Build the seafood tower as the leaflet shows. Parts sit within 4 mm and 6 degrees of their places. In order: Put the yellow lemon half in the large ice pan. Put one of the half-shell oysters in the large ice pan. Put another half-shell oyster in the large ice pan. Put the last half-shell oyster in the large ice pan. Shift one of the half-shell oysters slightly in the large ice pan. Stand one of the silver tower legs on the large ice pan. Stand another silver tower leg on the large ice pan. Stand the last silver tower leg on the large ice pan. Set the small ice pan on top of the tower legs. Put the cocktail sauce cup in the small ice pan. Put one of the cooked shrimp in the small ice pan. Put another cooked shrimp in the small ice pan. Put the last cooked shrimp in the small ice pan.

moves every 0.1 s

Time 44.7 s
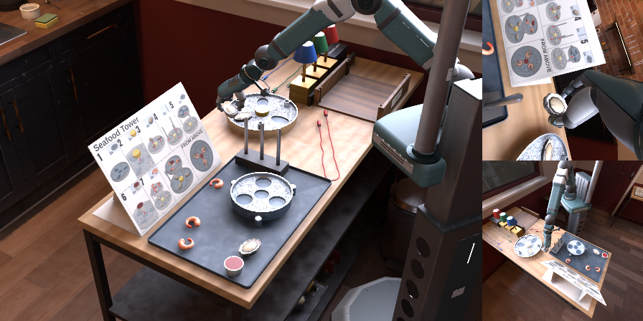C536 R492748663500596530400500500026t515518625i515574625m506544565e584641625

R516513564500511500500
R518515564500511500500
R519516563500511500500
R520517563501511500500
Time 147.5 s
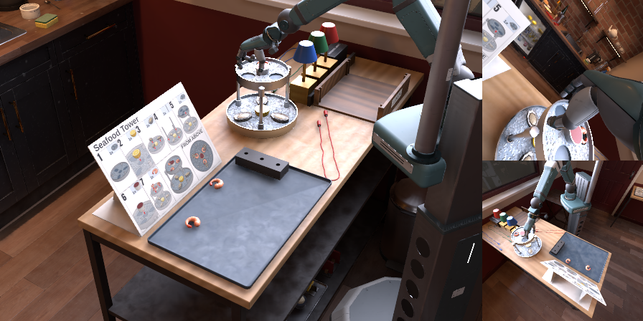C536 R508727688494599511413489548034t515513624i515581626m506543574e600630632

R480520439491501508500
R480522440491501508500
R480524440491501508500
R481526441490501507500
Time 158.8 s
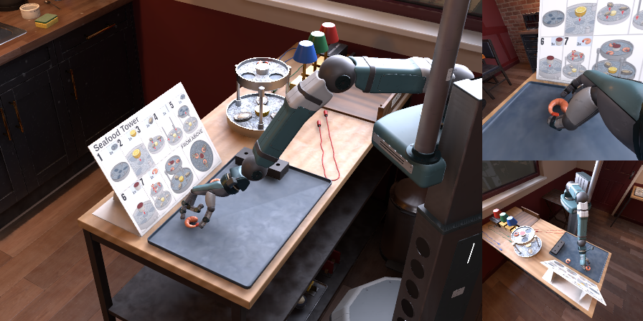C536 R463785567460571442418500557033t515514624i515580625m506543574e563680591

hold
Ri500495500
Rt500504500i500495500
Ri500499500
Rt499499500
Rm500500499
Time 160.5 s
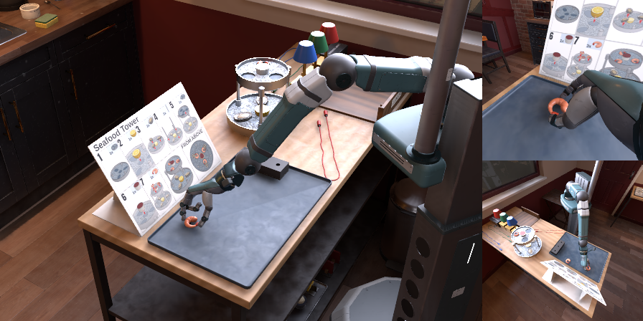C536 R463785567472582450413500548027t515517624i515574625m506543572e563679590

hold
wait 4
Rt500504500i501496500m500500499
R500498501t500505500m500500497
R501492501i501495499
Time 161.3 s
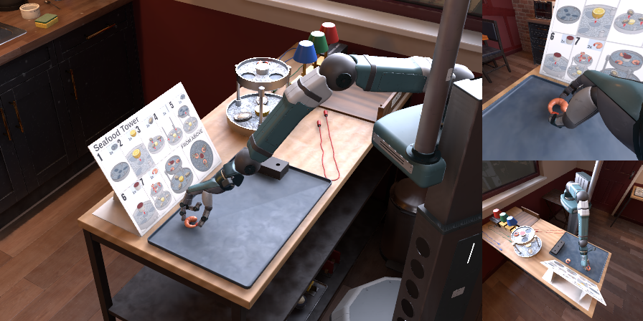C536 R463784567472582450412500548025t515518624i516574626m506543570e563679590

R502485504500501500500t500505500i500495499m500500497
R508484515500502499500
R514486529500504499500t500506499m500501498
R521485543499507499500
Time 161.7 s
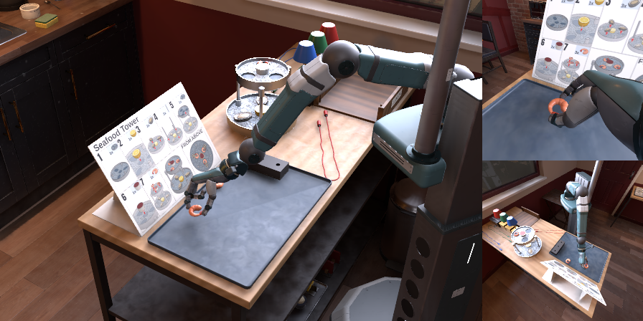C536 R467778575471582451414500552025t515519624i515573625m506544568e564671593

R526481551499509499500
R528478556499509499500
R528476557500510499500
R528474556499510498500
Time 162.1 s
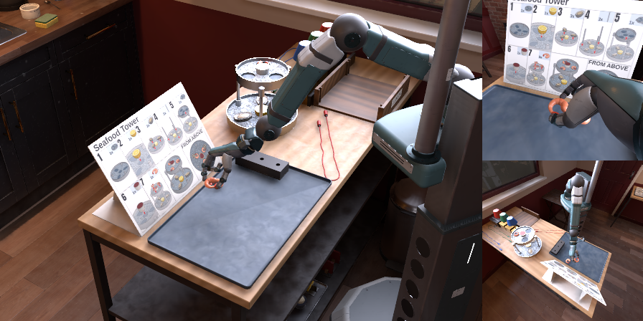C536 R478769597465582454422502563024t515519624i515573625m506544567e570657603

R528472556499510498500
R528471556500511498500
R527470556500511499500
R527470556499511499500
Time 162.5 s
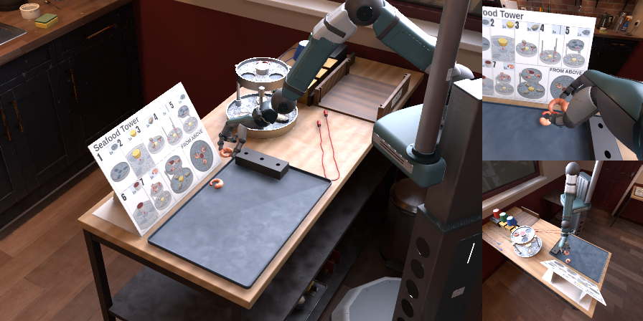C536 R490757619459582459433504574024t515519624i515573625m506544567e579643612

R527471556499512498500
R527470556499512498500
R527470557499512499500
R528471557500512499500
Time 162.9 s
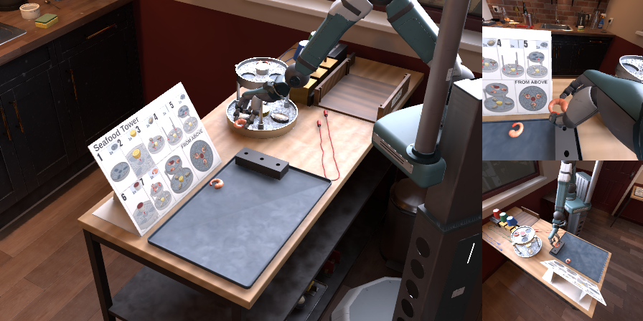C536 R501745641454582465447506584024t515519624i515573625m506544567e591633620

R528472557499512499500
R528473557499513499500
R528475559499513499500
R529478559499513499500
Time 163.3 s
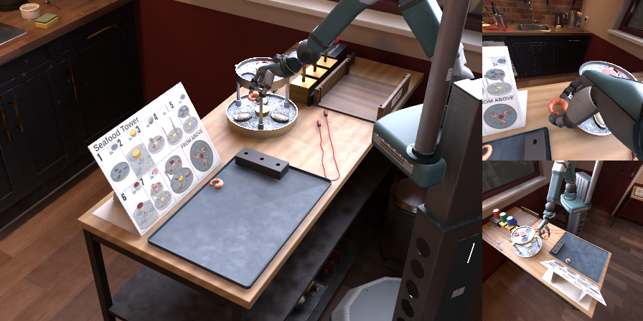C536 R513735664449582473463508592024t515519624i515573625m506544567e603626624

R529480560499513499500
R530482561499514499500
R530487561499514499500
R529492558499513500500
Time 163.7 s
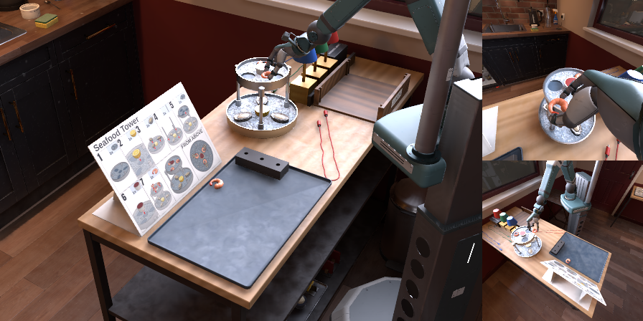C536 R525728688446582481481510598024t515519624i515573625m506544567e611623629

R526496552500511500500
R520500539500508499500
R513501526500505499500
R507501513
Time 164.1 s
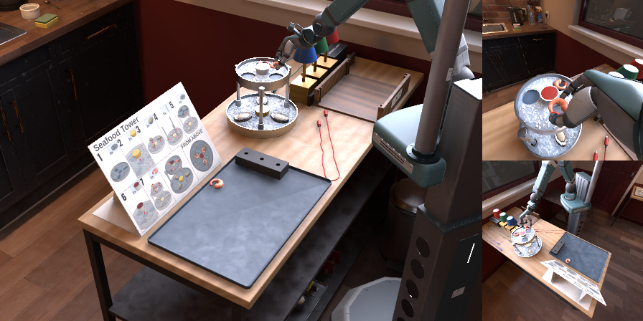C536 R532728701445582486491511599024t515519624i515573625m506544567e613624634

hold
hold
R501500501
hold
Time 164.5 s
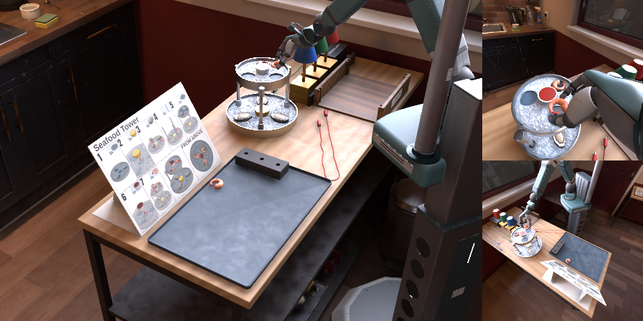C536 R532728702445582486491510599024t515519624i515573625m506544567e613624635

hold
hold
R500505500
R500511500
R500516500
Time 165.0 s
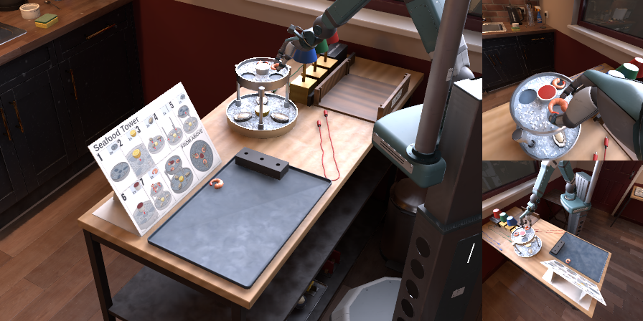C536 R532731702445582486491510599024t515519624i515573625m506544567e612625636

R500517500
R500516500
R500512500t500503500i500497500
R501507500t500501500i500499500
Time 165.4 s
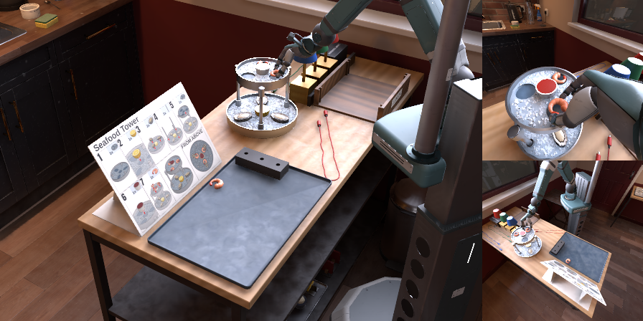C536 R532737702445582486491510599025t515519624i515573625m506544567e609628638

R501502500t500499500i500501500
Rt500497500i500503500
Rt500496500i500504500
hold
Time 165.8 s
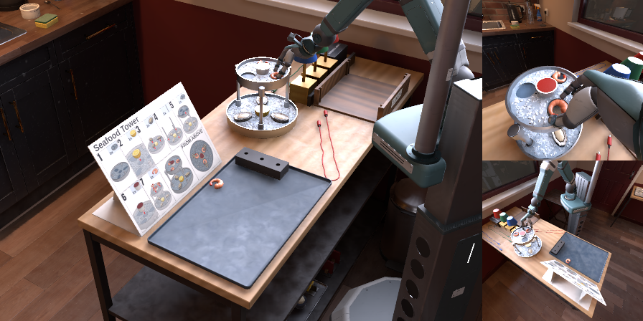C536 R532737702445582487491510599030t515515624i515576625m506544567e609628639

Ri500503500
hold
Ri500502500
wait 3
R500497500
R500494500
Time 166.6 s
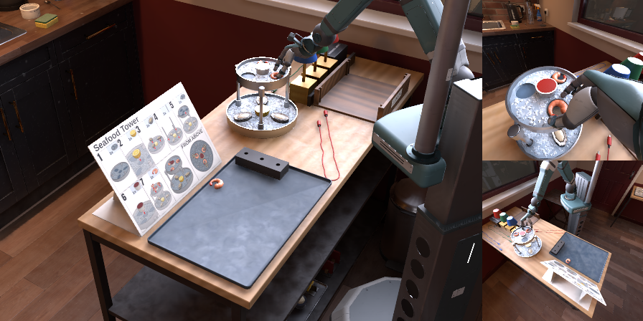C536 R532736702445582487491510599032t515515624i515579625m506544567e609628638

R500488499m500500502
R500484497501499500500t500498500i500502500m500499504
R498481487503494498500m500499505
R497482474506487495500m500500504
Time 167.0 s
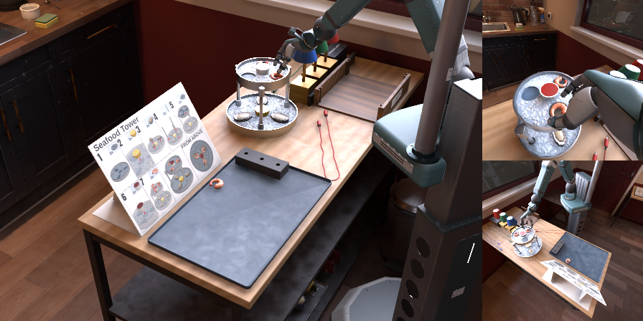C536 R532730699447584486486508599034t515513624i515580625m506543572e612625635

R492487458510479492500m500500503
R487494447513474490500
R483505442514471490500
R480514442515470491500
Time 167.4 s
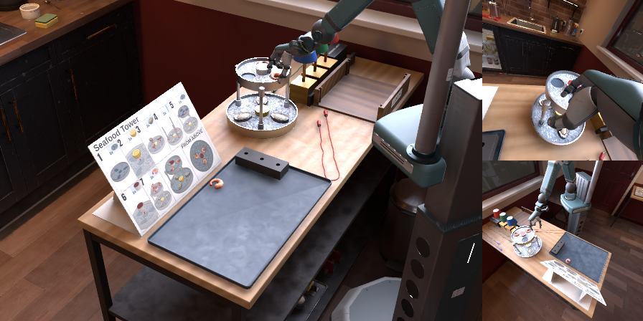C536 R527729678465593486451495587034t514513624i515581625m506543574e614621627

R478522443515469491500
R476526444516469492500
R475529445516469492500
R475531447516470493500
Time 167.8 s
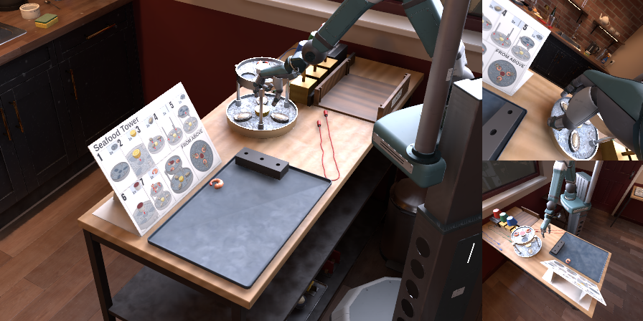C536 R520739660479598495422487561034t514513624i515581625m506543574e605624623

R474533448517470494500
R474534448517470495500
R473534448518470496500
R472535448518470497500
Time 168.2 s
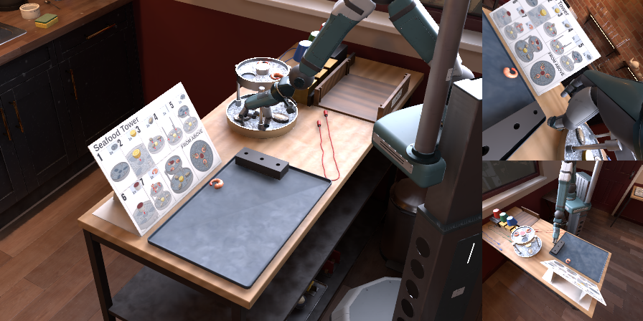C536 R508754638487598514402485513034t514513624i515581625m506543574e592631619

R470535448518470497500
R469534449518470498500
R468533449519470499500
R468530450519471500500
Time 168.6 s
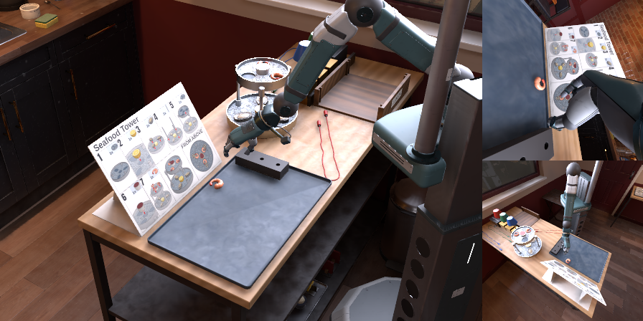C536 R494767620480592534406491468034t514513624i515581625m506543574e579643611

R469525455517475500500
R472519461514479501500
R479512472510485501500
R487506482506491501500
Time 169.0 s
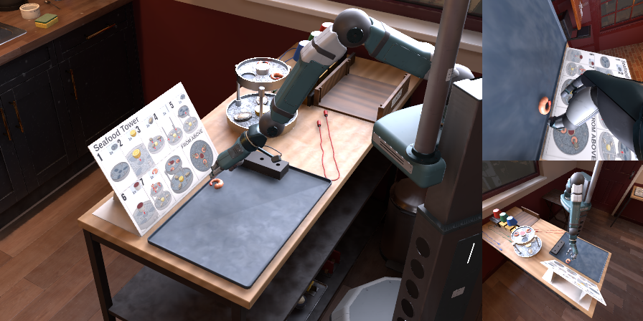C536 R484774607470585543418500443034t514513624i515581625m506543574e571654603

R494502491
hold
R500500499500500500500
hold
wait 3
